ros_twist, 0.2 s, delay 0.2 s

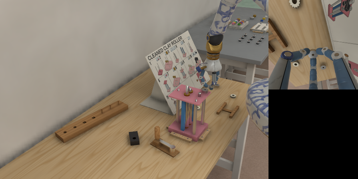R 512 47 63, 0 1 -100, 93 -36 0, 20, tips 0 -19 146, 16 8 146, -15 9 146. Base. Camera -532 914 785, 80 -35 -48, -42 -90 -5

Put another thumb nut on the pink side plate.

twist: {linear: {x: -0.089, y: 0.088, z: 0.098}, angular: {x: 0.01, y: -0.03, z: 1.44}}
gripper: {position: 0.005}
thumb: {thumb_x: 0.000, thumb_y: 0.000, thumb_z: 0.000}
index: {index_x: 0.000, index_y: 0.000, index_z: 0.000}
middle: {middle_x: 0.000, middle_y: 0.000, middle_z: 0.000}
cmd_vel: {linear: {x: 0.000, y: 0.000}, angular: {z: 0.00}}
